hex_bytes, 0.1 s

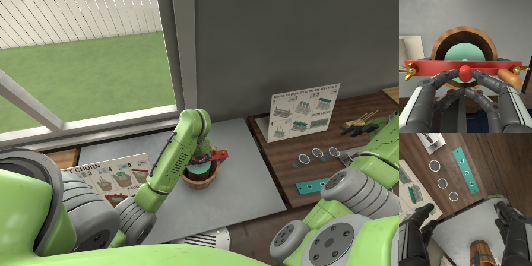R 559 521 264, 0 100 0, -24 0 -97, 118, tips 18 -67 147, 18 67 147, -18 67 147, -18 -66 147. L -5 621 271, 4 100 1, 98 -4 20, 18, tips 19 17 146, 18 -18 146, -18 -5 142, -18 5 142. Base. Head 9 57. Camera 877, 0 84 54, 100 0 0

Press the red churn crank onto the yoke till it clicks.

8008008008008008001068008008008008008008008008008008008008017FD817800800800F86800800800800800800800800800800800800800800800800800
